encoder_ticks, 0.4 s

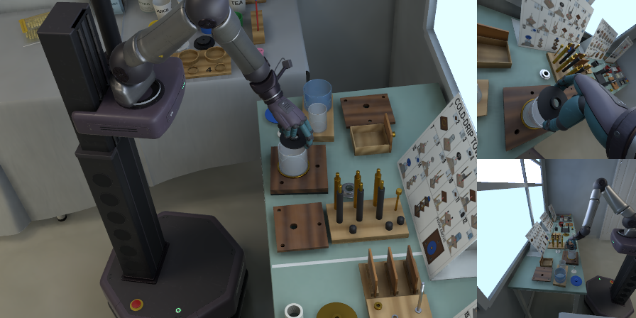R joints 15 49 35 123 66 -50 -39, 480 51 156, 0 0 -100, 86 -50 0, 81, tips 15 0 124, 24 95 125, 6 96 125, -10 43 56, -22 42 51. Torso joints 784. Base. Camera 726 -1293 1490, -21 66 -72, 97 20 -10
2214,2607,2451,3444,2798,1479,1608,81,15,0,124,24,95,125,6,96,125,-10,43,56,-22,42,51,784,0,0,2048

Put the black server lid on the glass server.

2207,2627,2443,3453,2774,1466,1638,67,16,16,125,24,87,126,6,88,125,-11,42,56,-21,42,51,784,0,0,2048
